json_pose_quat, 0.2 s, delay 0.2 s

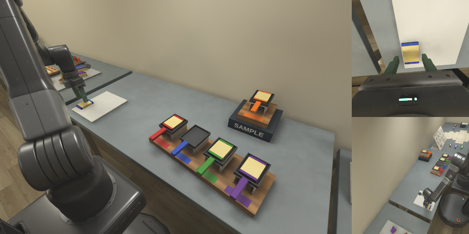R 328 483 57, 0 0 -100, -1 -100 0, 62. Base. Camera 26 -385 512, 60 50 -62, 60 -80 -5
{"arm": {"position": [0.328, 0.483, 0.057], "rotation": [0.002, 1.000, -0.007, -0.001], "gripper": 0.062}, "base": [0.000, 0.000, 0.000]}

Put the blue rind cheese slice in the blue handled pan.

{"arm": {"position": [0.328, 0.482, 0.055], "rotation": [0.000, 1.000, -0.007, -0.001]}}
